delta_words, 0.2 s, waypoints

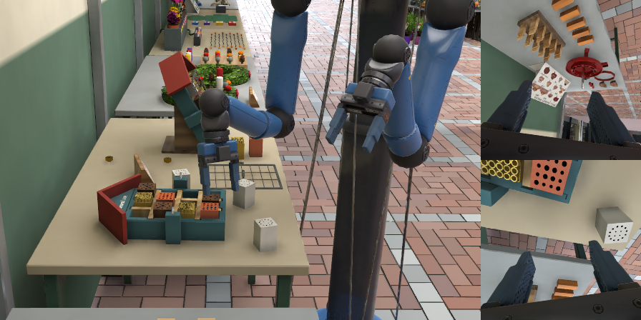R -35 625 1396, 10 97 -23, 90 1 44, 71. L 230 391 1123, -43 71 -56, 79 0 -61, 72. Base. Camera 797, 1 36 93, 100 -2 0

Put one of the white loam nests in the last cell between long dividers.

R right 57 near 25 ccw 9 tipright 1 L right 0 tipaway 0 B500500500
